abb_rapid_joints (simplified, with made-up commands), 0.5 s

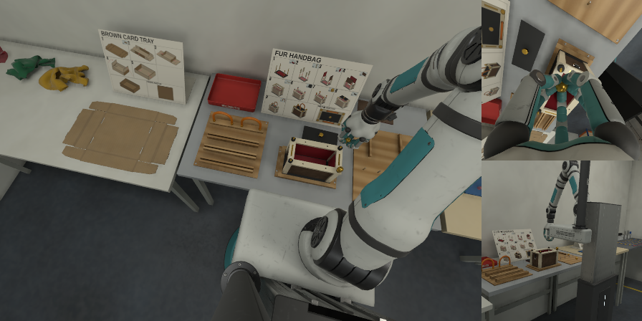R joints 14 26 123 0 31 -166, 481 -101 206, 0 0 -100, -89 46 0, 15, tips 0 -14 146, 13 -3 146, 10 12 146, -10 14 146, -15 -5 145. Torso joints 874. Base. Camera -1 200 938, 38 9 -92, 24 -97 0
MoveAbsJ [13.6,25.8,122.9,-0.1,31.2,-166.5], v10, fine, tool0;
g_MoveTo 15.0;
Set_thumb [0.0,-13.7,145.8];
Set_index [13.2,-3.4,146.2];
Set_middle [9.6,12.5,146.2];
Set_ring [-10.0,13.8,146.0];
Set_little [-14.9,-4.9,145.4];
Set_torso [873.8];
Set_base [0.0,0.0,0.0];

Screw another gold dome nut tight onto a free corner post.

MoveAbsJ [13.6,31.4,121.9,-0.1,26.7,-166.8], v80, fine, tool0;
g_MoveTo 0.2;
Set_thumb [0.0,3.5,135.4];
Set_index [-12.7,1.8,128.2];
Set_middle [-8.1,-7.8,128.2];
Set_ring [6.6,-7.5,128.0];
Set_little [7.2,5.8,129.4];
